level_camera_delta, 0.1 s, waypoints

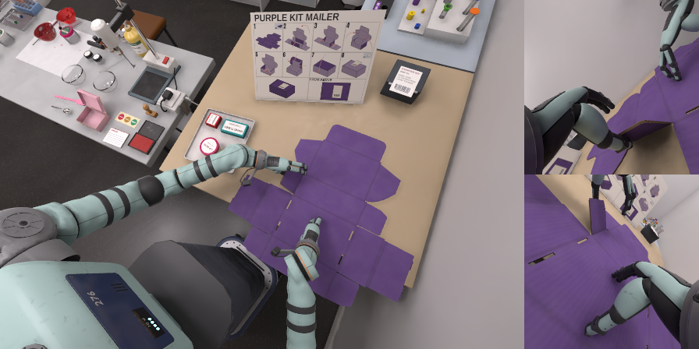R 50 811 63, 0 100 1, 47 -1 88, 81, tips 13 -10 103, 18 89 104, 3 91 104. L 15 761 259, 60 80 -8, -79 60 11, 57, tips 13 -4 105, 17 -73 105, 4 -74 105. Base. Camera 1623, -12 94 32, 99 13 0

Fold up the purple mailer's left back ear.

R502508500496500501500t500500500i500500500m501498502 L503498501500500501499t500498500i501500500 B500500500
